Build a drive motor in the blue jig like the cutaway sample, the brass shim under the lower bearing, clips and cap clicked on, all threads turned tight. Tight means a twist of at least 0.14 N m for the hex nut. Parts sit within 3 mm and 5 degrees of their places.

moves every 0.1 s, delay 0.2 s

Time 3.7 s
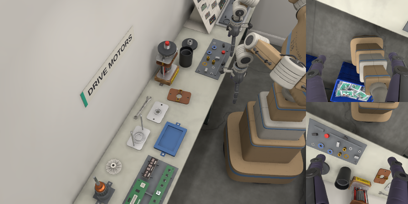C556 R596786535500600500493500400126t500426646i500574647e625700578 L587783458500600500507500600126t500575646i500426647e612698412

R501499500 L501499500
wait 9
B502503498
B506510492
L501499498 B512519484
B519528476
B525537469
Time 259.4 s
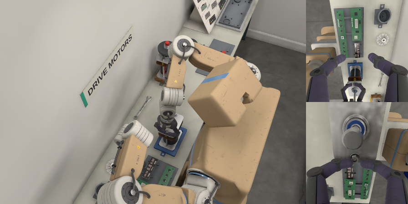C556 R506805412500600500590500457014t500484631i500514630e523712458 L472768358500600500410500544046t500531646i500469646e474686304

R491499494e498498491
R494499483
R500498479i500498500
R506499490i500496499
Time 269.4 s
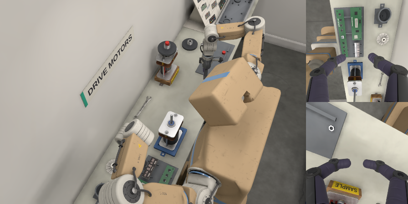C556 R567829520499600499492499400022t500481630i500519631e614738507 L472768358500600500410500544046t500531646i500469646e474686303

R524517525
R516512517
R507505508
hold
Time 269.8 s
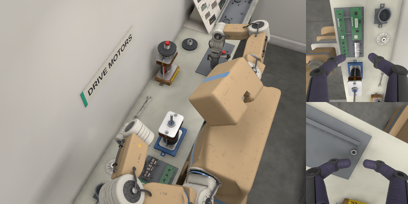C556 R578837531499600499492499400022t500481630i500519631e617740506 L472768358500600500410500544046t500531646i500469646e474686303

hold
hold
hold
hold
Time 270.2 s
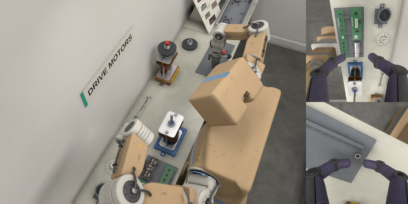C556 R578837532499600500492500400022t500481630i500519631e617740506 L472768358500600500410500544046t500531646i500469646e474686303

R499498497
hold
hold
hold
R500507499500502500500
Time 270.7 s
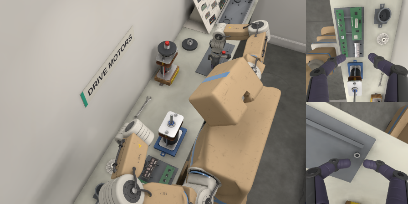C556 R578837532499600500492500400022t500481630i500519631e617740506 L472768358500600500410500544046t500531646i500469646e474686303

R500515499500504500500
R501517498500504499500
R500514498
R500507499
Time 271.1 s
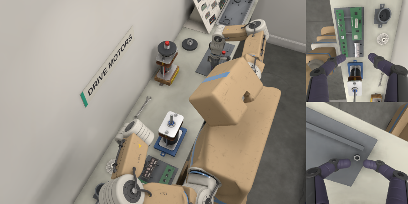C556 R578843532500600500488500401022t500481630i500519631e613739508 L472768358500600500410500544046t500531646i500469646e474686303

hold
hold
Rt500506500i500495500
hold
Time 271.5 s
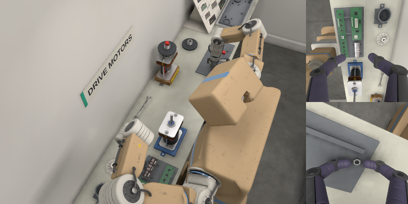C556 R578845532500600500488500401022t500481630i500519631e612739508 L472768358500600500410500544046t500531646i500469646e474686303

Ri500495500
Rt500503500i500495500
Rt500502500i500495500
Rt500502500i500495500
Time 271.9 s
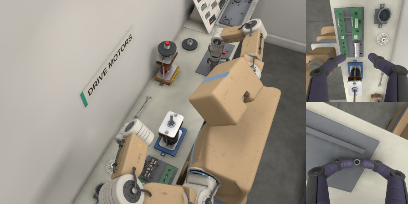C556 R577845532500600500488500401010t500487630i500513631e612739508 L472768358500600500410500544046t500531646i500469646e474686303

Rt500499500i500499500
Rt500500499i500497498
Rt500502498i500495496
Ri500496497
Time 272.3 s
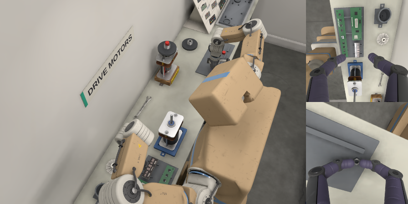C556 R577845532500600500488500401008t500487630i500511631e612739508 L472768358500600500410500544046t500531646i500469646e474686303

Rt500503499i500495498
hold
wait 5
R501495498
R500490498
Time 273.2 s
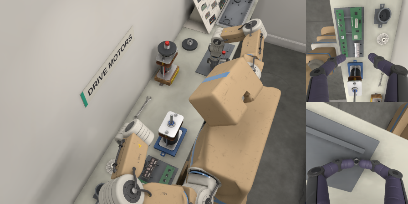C556 R577845532500600500488500401007t500487630i500511630e612739508 L472768358500600500410500544046t500531646i500469646e474686303

R496487495500499501500
R492485491500496500500
R485482482500491500500
R477478472500486500500
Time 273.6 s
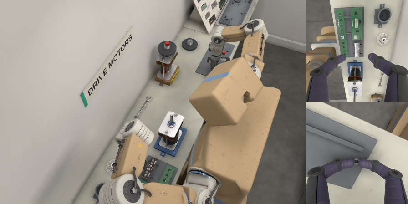C556 R576841530500600500489500401007t500487630i500511630e614739507 L472768358500600500410500544046t500531646i500469646e474686303

R470473462500479500500
R467471455500473500500e483494505
R465470451499467500500e476493507 Le500501501
R466472450499465499500e467490509
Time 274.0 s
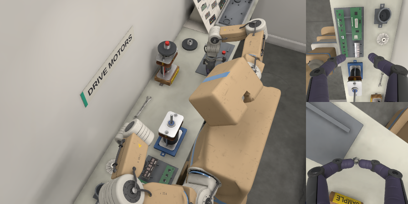C556 R564831516499600501519501402007t500487630i500511630e611738508 L472768358500600500410500544046t500531646i500469646e474686303

R467474449499463499500e459485509
R469475451499463500500e456484505
R470476451498462500500e452481502
R471478451499462500500e447475498
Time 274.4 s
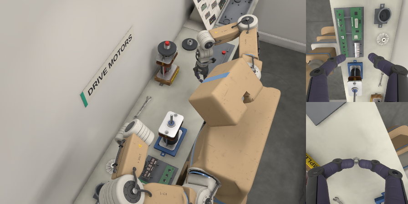C556 R552821498500600501560501420007t500487630i500511630e596732511 L472768358500600500410500544046t500531646i500469646e474686304

R473478451499463500500e446473493
R473478449499462500500e442470485
R473478449499463500500e443468478
R472477447499463500500e443469471
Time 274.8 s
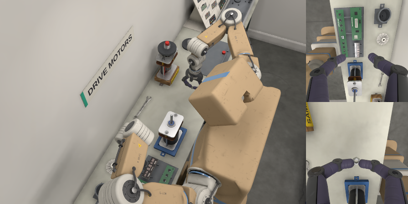C556 R538811476500600500595500468007t500487630i500510630e574721509 L472768358500600500410500544046t500531646i500469646e474686304

R472477445499464500500
R472477444499466500500
R474477446499471500500
R477477450499475500500
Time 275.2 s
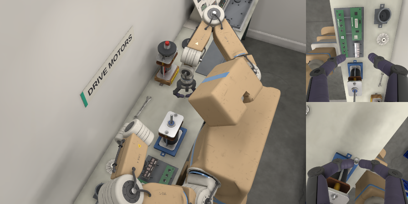C556 R527803457500600501599500515007t500487630i500510630e551709495 L472768358500600500410500544046t500531646i500469646e474686304

R482481460499482500500
R488486470499489500500e485488475
R494494483499494500500
R498501493
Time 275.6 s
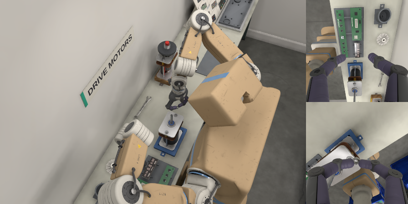C556 R517795437500600500589500547007t500487630i500510630e539703481 L472768358500600500410500544046t500531646i500469646e474686304

R500504499
Rt500504497i500496498
hold
hold
